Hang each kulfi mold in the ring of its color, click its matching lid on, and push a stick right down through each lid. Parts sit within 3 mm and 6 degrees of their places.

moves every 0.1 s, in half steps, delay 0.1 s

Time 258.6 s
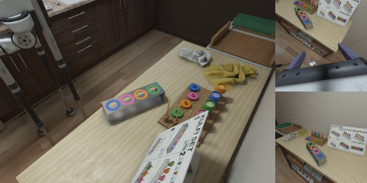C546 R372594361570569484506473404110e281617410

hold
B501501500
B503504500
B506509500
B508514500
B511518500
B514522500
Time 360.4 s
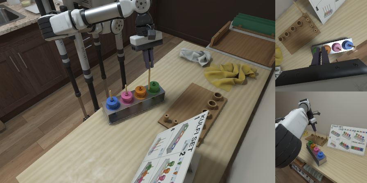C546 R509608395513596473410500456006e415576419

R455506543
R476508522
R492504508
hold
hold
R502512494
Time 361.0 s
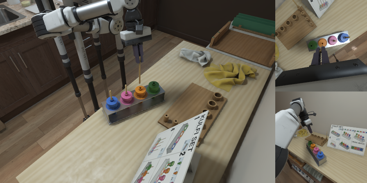C546 R503609401512596474410500457006e409578423

R506526488
R506530490
R504526494
R502522498
R500524500
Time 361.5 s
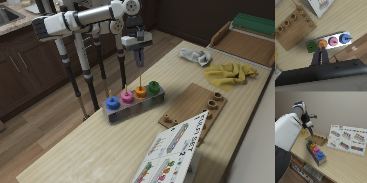C546 R503615399512596474410500457006e409581421

R500538500e494524496
R500556498e494534494
R500568498
R498570500
R498564500
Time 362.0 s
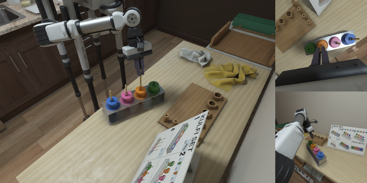C546 R503628399512596474410500457006e408588421

R500556500
R500542500
R500530500
R500516500
hold
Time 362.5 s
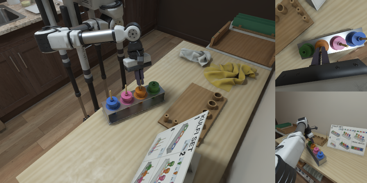C546 R503639399512596474410500457006e407593420

hold
hold
R500506500500500500514
hold
hold
hold
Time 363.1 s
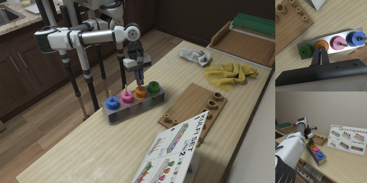C546 R503639399513596473410500457006e406593421

hold
hold
R500484500
R500458500
R508430494500504500500
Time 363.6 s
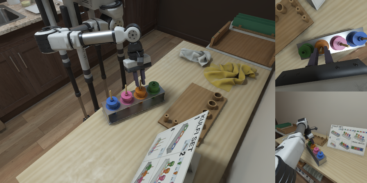C546 R503638399513596474410500457020e407591421

R518410486500510500500
R536412471500520500500
R555430457500530500500
R569454447500536500500
R573474441500538500500
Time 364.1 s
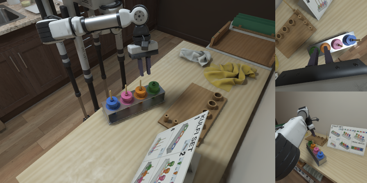C546 R512618392508596472404500473020e421577414

R573490441500538498500e591476465
R571500441498540498500e594484469
R571506441498540500503e596488473
R571510441498540500500e598494477
R573514441500538500500
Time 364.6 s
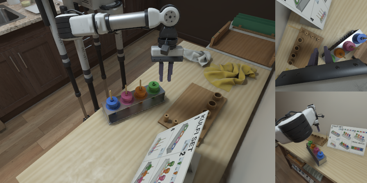C546 R530616376497596471400499507020e446572406

R571516441500538498500
R571516441498540498500
R571518441498540500500
R573522441498538500500
R573524441498538500500
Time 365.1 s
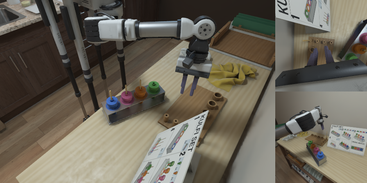C546 R549620361487596474409499542023e474574404

R565528447498536500500
R551530459500528500500
R532526474498518500500
R512514486498508500500
hold
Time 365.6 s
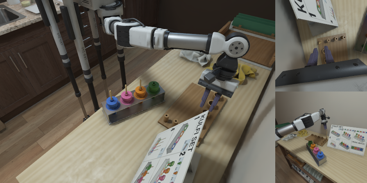C546 R562626350481595477422499563023e494580407

R498502498
hold
hold
hold
hold
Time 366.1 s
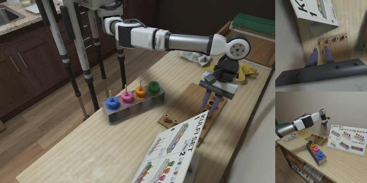C546 R562626350481595477422500563023e494580407

R500502500
hold
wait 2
R494518494
R490538488
R488552484
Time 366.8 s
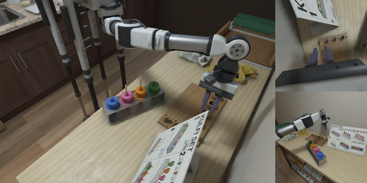C546 R561629349481595477422500563023e493582406

R490554486
R492544488
R494532492
R498516496
hold
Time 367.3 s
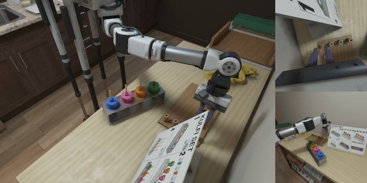C546 R559640347481595477422500563023e491587404

R500500500
R500500500500500500477
hold
hold
hold
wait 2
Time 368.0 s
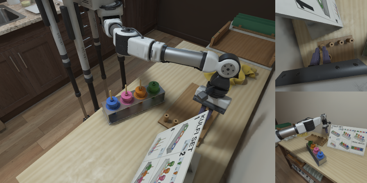C546 R559640346481595477422500563006e491587404

hold
hold
R500476502
R500454502
R500436502
R496432504500498500500
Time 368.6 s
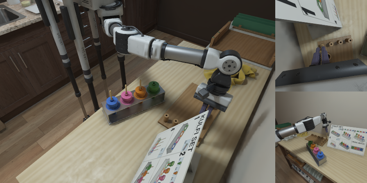C546 R559634347481595477422500563006e492583405

R484436522500488500500
R469442544500480500500
R455452565500470500500
R447462577500466500500
R443472583500462502500e394476498
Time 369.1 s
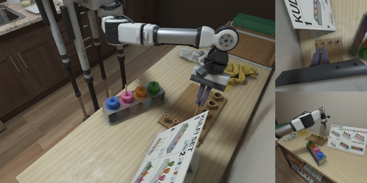C546 R552619357486595473413500549006e474573405

R443474583500462502500
R443478583502462502500
R445480583502462502500
R445480583502462502500
R445482585502462500500
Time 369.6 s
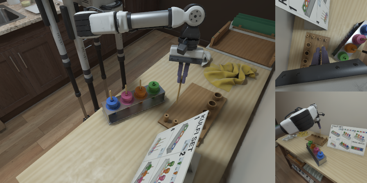C546 R538613378495595470401500517006e450568407

R443482585502462500500
R443484585502462502500
R445486585502464502500
R447492581502464502500
R457500567502470500500
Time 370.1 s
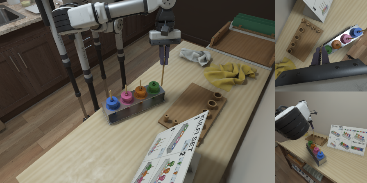C546 R524608400505595470401500484006e432569413

R469508548502478500500
R482508526500488500500
hold
hold
hold
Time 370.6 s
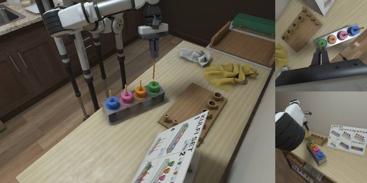C546 R519609409509595471404500470006e426571414

hold
hold
R500498500
hold
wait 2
R504514494502500500500
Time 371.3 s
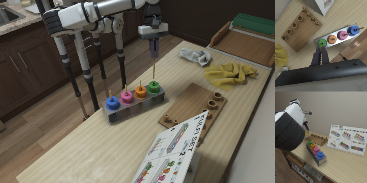C546 R519609409509595471404500470006e426571414

R506526486504500502500
R506530486504500502500e506522488
R504526494
R502522498
R500524500
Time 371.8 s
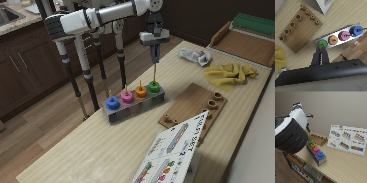C546 R520615407508596473404500470006e427575412

R500538500
R500556500
R500566498
R500570498
R500566500
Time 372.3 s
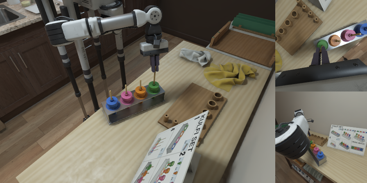C546 R520629407508596473404500470006e426581410

R500558500
R500542500
R500530500
R500516500
hold
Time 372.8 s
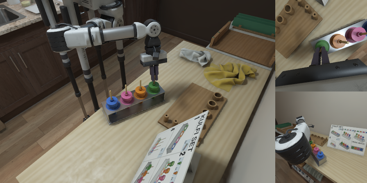C546 R520639407508596473405500470006e426585409

hold
R500506500502500500514
hold
hold
R500506500
hold
